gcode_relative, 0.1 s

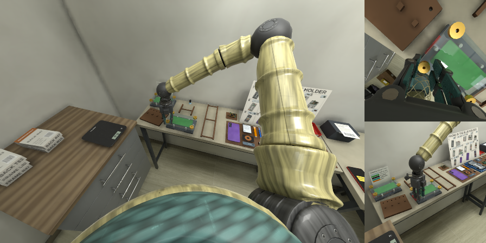R 712 -124 71, -1 0 -100, -25 -97 0, 31. Base. Head -19 46. Camera 125 -26 663, 66 -23 -72, -33 -95 0

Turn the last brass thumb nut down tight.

G91 G1 X1.4 Y3.3 Z-0.4 A0.0 B0.0 C0.0 S30.9
